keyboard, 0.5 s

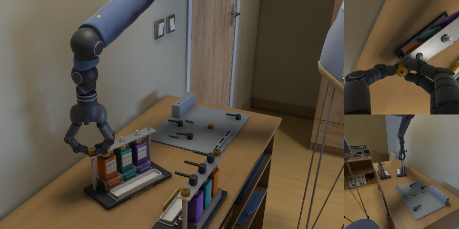R -250 675 1132, 0 100 1, 100 0 4, 16, tips 0 -22 159, 15 15 160, -15 17 161. Base. Camera 841, 0 43 90, 100 -1 0

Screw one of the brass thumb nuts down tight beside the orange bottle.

> w1 e38 x16 thumb 0 5 -1 index 0 0 -1 middle 0 -3 -1
